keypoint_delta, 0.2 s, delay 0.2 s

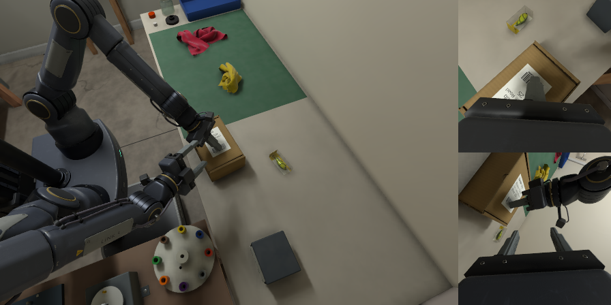R -119 598 319, 49 31 81, -25 -84 48, 66. L -73 720 414, 54 81 -21, -38 0 -93, 0. Base. Camera 820, -4 88 48, 100 4 0

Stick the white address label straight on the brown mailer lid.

R500500500 L490466504485502463515501537 B500500500
